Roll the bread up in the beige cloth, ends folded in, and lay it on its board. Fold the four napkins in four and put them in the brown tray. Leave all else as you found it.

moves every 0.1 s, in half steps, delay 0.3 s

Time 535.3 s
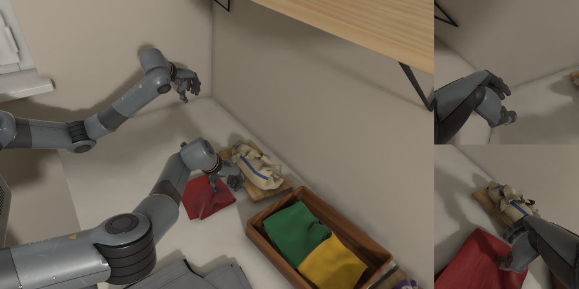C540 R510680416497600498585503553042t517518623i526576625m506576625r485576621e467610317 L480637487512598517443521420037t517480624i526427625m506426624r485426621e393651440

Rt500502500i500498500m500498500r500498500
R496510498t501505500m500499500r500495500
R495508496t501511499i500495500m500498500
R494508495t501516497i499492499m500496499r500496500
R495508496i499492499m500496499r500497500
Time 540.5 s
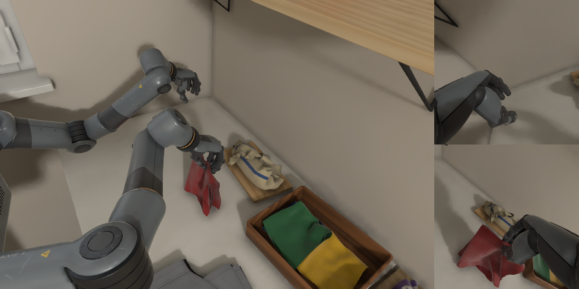C540 R496647406502600501584498554000t518543621i525559624m506559624r487554621e469592300 L480637487512598517443521420037t517480624i526427625m506426624r485426621e392651440

R493474478
R496474475
R501476472498498501500
R503478470
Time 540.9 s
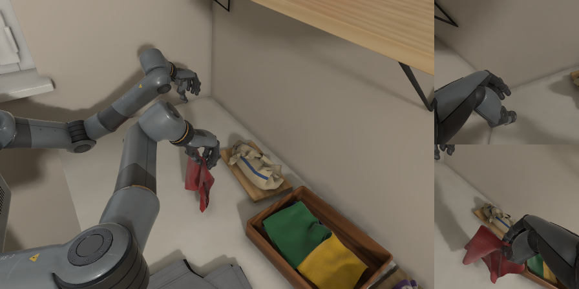C540 R493640403503600502584497555000t518543621i525559624m506559624r487554621e468589296 L480638487512598517443521420037t517480624i526427625m506426624r485426621e392651440

R504476469
R504478472500498500500
R504486482
hold
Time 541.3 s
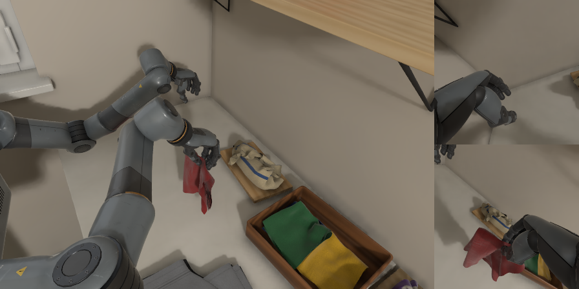C540 R493635397503600501583497556000t518543621i525559624m506559624r487554621e468587290 L480638487512598517443521420037t517480624i526427625m506426624r485426621e392651440

hold
hold
hold
hold
